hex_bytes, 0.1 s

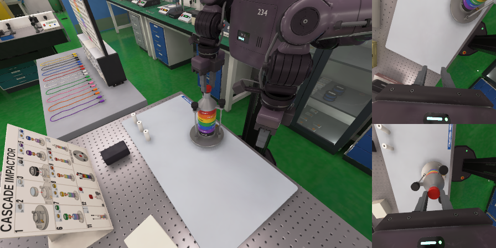R 54 369 568, 0 100 0, 78 1 63, 30. L 186 389 328, 0 100 0, 52 0 85, 35. Base. Camera 652, -5 70 71, 100 7 0

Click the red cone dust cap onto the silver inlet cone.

7FE800826800800800FFF800800800800800800AE4800800800
